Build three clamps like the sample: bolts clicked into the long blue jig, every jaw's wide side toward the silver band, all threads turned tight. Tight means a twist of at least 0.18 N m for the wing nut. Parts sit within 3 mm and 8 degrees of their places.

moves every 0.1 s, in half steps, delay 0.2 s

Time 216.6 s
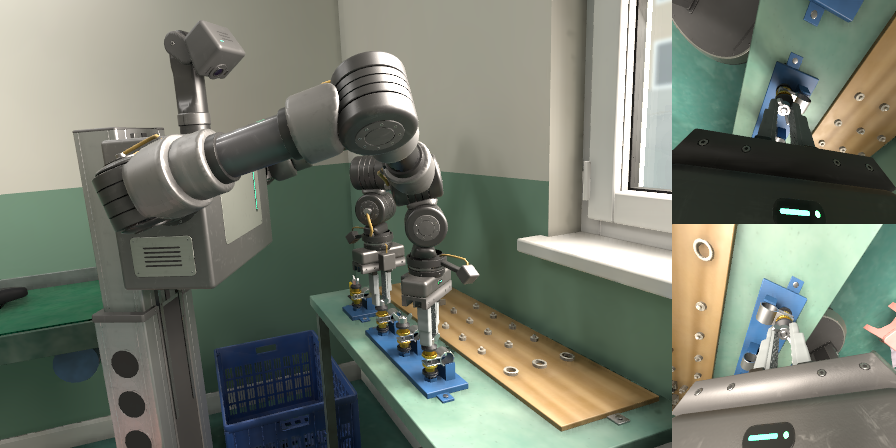C510 R536591446500600500427500431017e512489400 L520591499500600500597500525017e539490548

R502502500500608500500 L500502500500612500500
R500502500500606500500 L498502500500612500500
R500502500500606500500e501518490 L498502500500612500500
R500502500500606500500 L500502500500612500500
R500502500500606500500 L500502500500612500500e497490494
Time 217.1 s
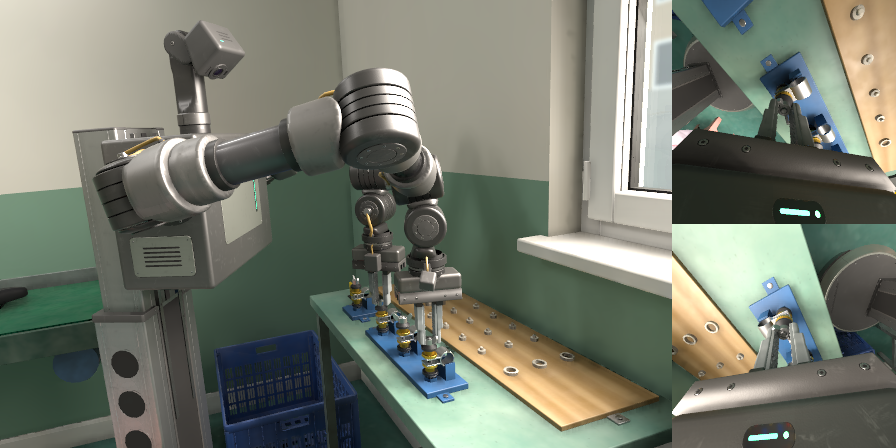C510 R536591446500600500401500513017e512493398 L520591499500600500578500437017e539489547

R500502500500606500500 L500502500500612500500
R500502500500602500500 L498502500500608500500
R500502500500592500500e501514494 L498502500500600500500
R500502500500568500500 L498502500500576500500
R500502500500546500500 L498502500500550502500
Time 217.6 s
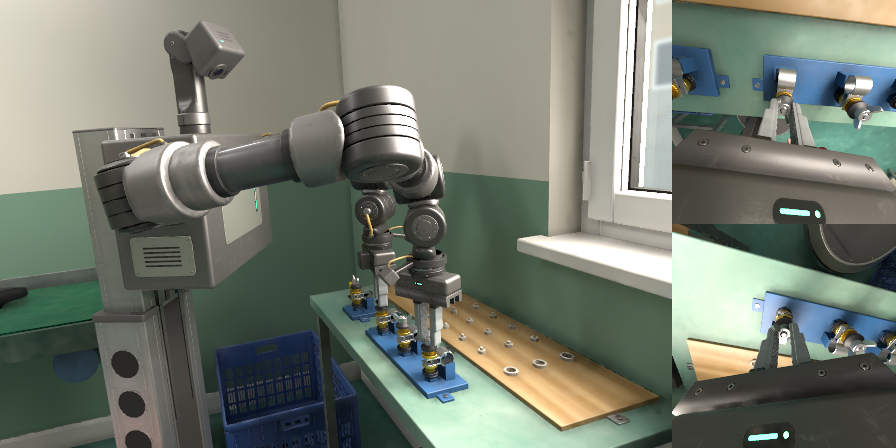C510 R536591446500600500444500583017e513498396 L521591499501600500500500400017e538487546

R500502500500524500500 L498502500500524502500
hold
hold
L498502500500504500500
hold
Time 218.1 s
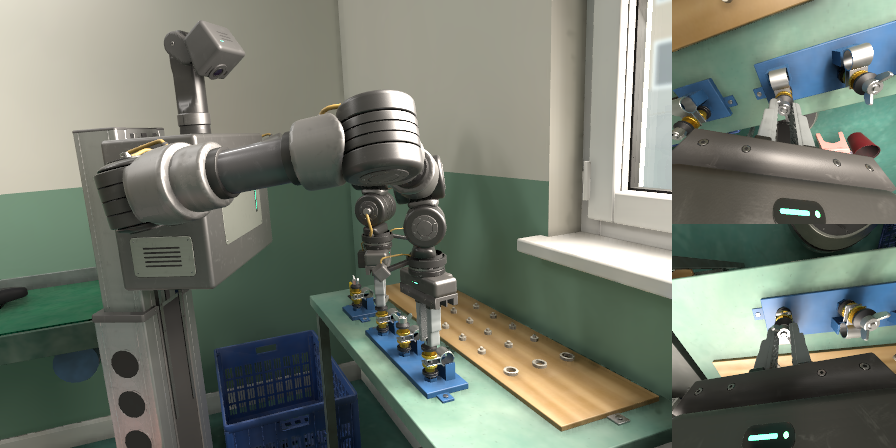C510 R536591446500600500461500592017e513499396 L520591499500600500479500402017e538487546

hold
R500502500500502500510 L498502500500504500510
R500502500500502500507 L498502500500504500507
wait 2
R500492500500492500500 L502492500500492500500
R500478502500478500500 L502478500500478500500e494478503
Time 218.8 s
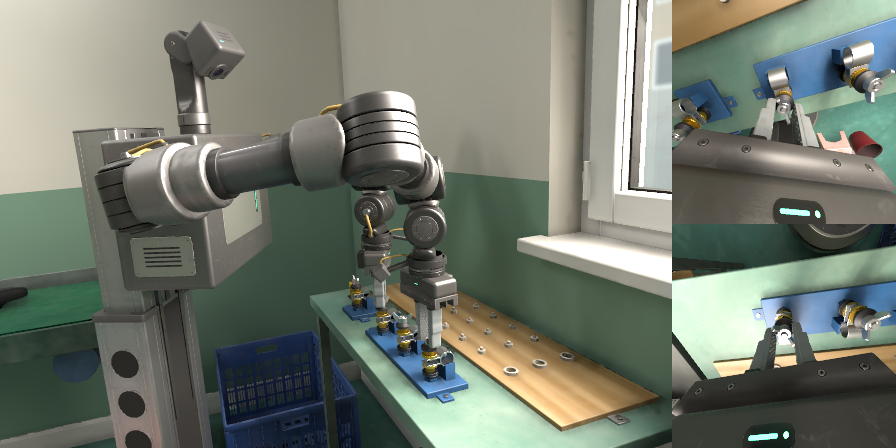C510 R536592446500600500462500593024e513499396 L520592499500600500477500403024e538487546

R502474502500462498500 L502474500500462500500e494476503
R500482502500448500500 L500482500500446500500e496486502
R500494500500440500500 L498494500500438500500e500500502
R502500500500438500500 L500500500500434500500
R500500500500448500500 L500502500500448500500
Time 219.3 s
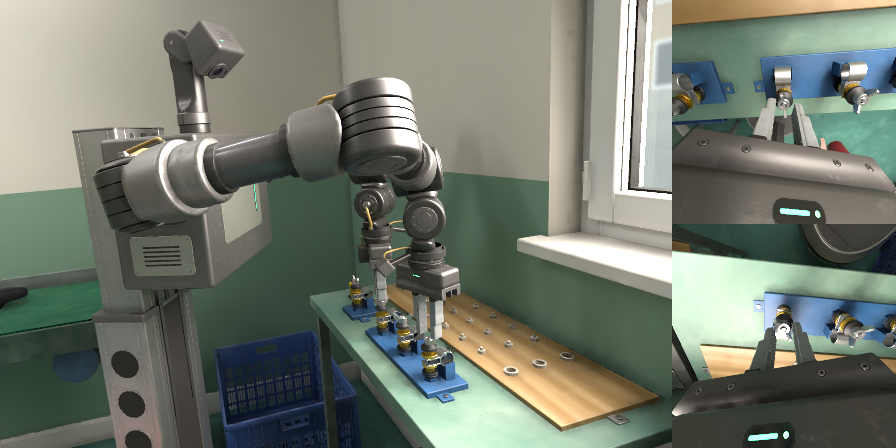C510 R536588447500600500435500576024e512495396 L520588499500600500510500401024e537484547

R498500500 L500500500500470500500
hold
R500500500500500500500
hold
R500500500500500500489 L500500500500502500489
